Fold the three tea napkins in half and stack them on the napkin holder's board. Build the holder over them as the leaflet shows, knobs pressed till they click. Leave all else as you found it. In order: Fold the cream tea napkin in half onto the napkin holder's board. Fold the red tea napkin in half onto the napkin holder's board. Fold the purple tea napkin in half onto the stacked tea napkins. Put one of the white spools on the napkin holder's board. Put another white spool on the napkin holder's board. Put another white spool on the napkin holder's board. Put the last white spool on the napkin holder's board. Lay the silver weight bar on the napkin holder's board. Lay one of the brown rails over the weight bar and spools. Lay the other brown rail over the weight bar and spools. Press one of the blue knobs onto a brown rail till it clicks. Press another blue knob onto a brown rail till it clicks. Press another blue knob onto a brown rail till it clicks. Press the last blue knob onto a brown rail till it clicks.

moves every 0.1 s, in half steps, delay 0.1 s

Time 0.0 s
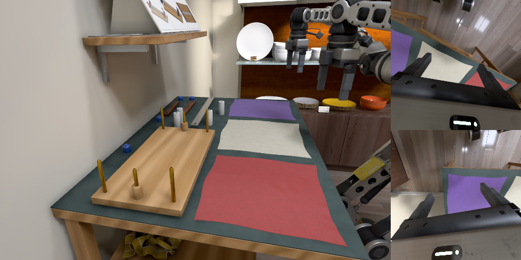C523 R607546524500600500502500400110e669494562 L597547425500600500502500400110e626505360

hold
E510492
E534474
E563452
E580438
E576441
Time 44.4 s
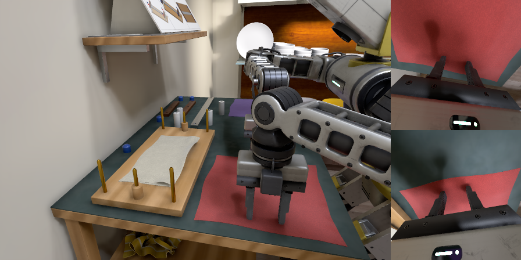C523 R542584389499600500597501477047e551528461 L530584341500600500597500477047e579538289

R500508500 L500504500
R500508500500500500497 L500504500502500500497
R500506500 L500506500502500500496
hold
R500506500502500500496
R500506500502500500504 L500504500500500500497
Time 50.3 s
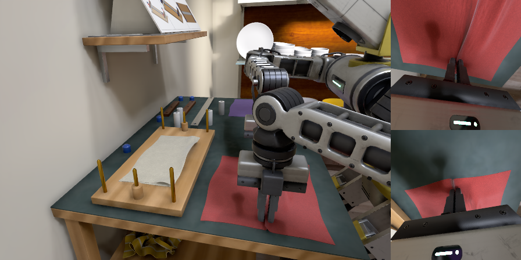C523 R542584389500600500597500477002e551529461 L530584341500600500597500477006e579539289

R498506500
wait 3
R500508502
hold
hold
R498506500
hold
hold
R500508502
hold
hold
R498506500
hold
hold
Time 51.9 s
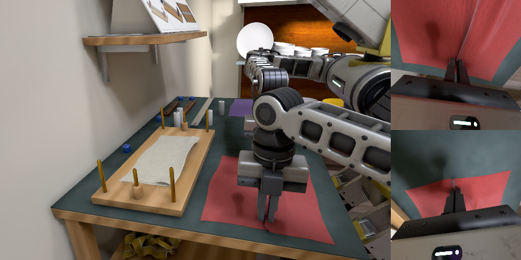C523 R542584389500600500597500477002e551529461 L530584341500600500597500477006e579539289

hold
R500508502
hold
hold
R498506500
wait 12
L500502500
hold
L498502499500500500495
hold
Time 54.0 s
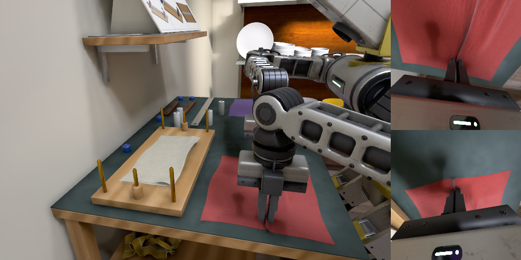C523 R542584389500600500597500477002e551529461 L530584341500600500597500477005e579539289

L500500500
hold
hold
hold
L500502500500500500511
hold
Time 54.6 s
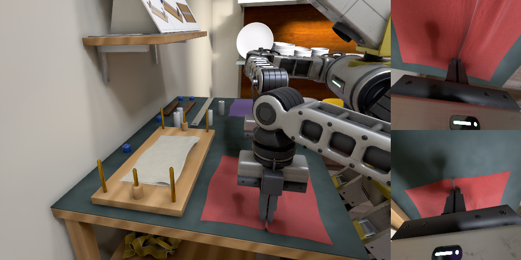C523 R542584389500600500597500477002e551529461 L530584341500600500597500477013e579539289

hold
hold
L500500500500500500494
L500500500500500500494
hold
L498502500500500500495
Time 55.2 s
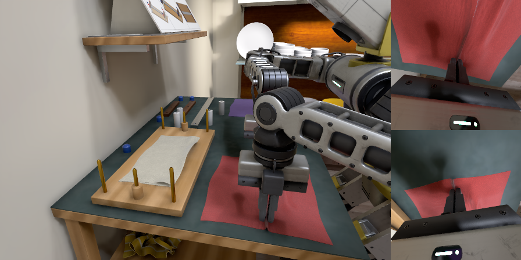C523 R542584389500600500597500477002e551529461 L530584341500600500597500477004e579539289

hold
hold
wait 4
R500490502 L498486499
R500472502 L498472499
R500460502 L498462499
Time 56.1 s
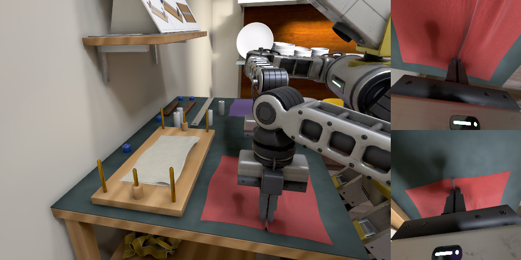C523 R542582389500600500597500477002e551527461 L530582341500600500597500477002e579538289

R498458500500500502500 L500460500500498502500
R498458500503500503500 L500460500
R500458500503500503500 L498460500501500504500
R498458500501500504500 L498458500
R498460500501500504500 L498460500501500504500
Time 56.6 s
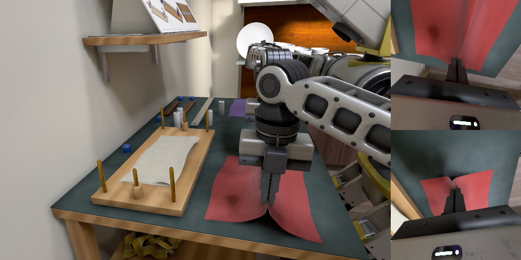C523 R542571389498600501597503477002e552522460 L530571341497600501597503477002e577536290

R499460502501500504500 L498460500501500504500
R499460502501500506500 L496460501501500504500
R495460505501500506500 L495460503501500506500
R493460506501500506500e510466500 L495460503502500508500
R492462508502500510500e515454501 L491462506503500512500
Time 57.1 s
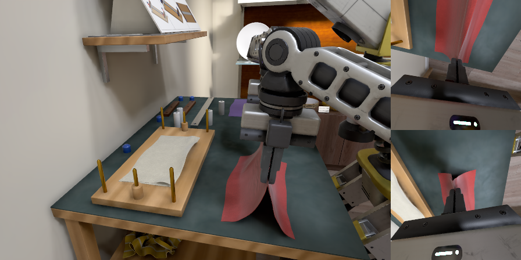C523 R541560390493600502597507477002e554515460 L529560342493600502597507477002e576534290

R488462511504500516500e517450504 L488462509501500514500
R485462514504500518500e518456506 L485462514502500516500
R483462514504500518500 L483462514504500518500
R483464514504500518500 L483464514504500518500
R485466514504500518500 L485466514504500518500
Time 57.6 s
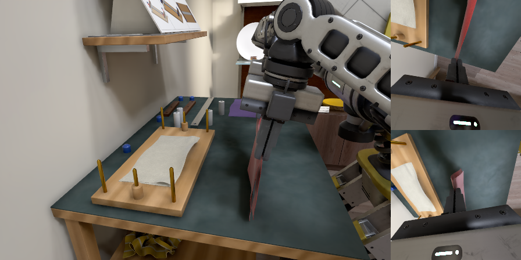C523 R537550393479598505595522477002e558504462 L525550345479598505595521478002e573531291

R492478510 L490478509
L497492503501500504500
R498500500
hold
hold
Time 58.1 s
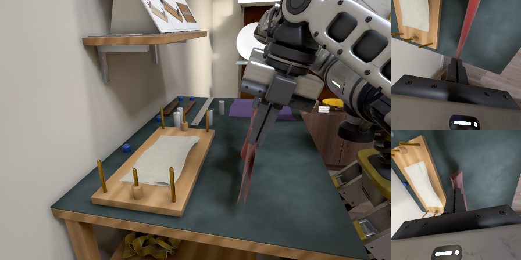C523 R535546395473596506594528478002e559502462 L524546347473596507594528478002e573530292

hold
hold
hold
hold
hold
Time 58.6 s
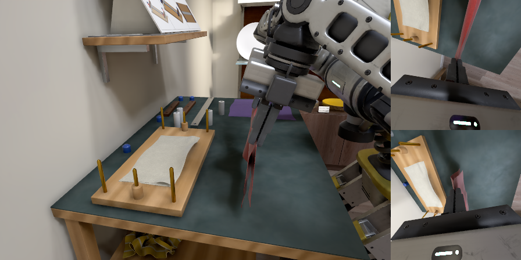C523 R535546395473596506594528478002e559502462 L524546346473596507594528478002e573530292

hold
hold
hold
hold
hold
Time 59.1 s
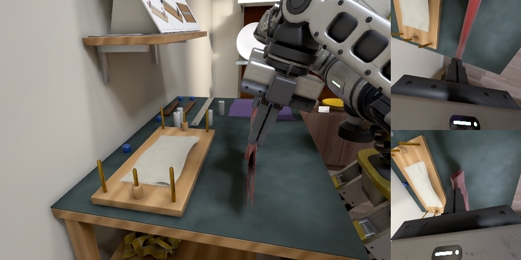C523 R535546395473596506594528478002e559502462 L524546346473596507594528478002e573530292

hold
hold
hold
hold
hold
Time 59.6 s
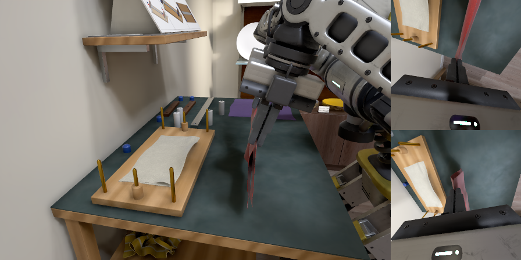C523 R535546395473596506594528478002e559502462 L524546346473596507594528478002e573530292

hold
hold
hold
hold
hold
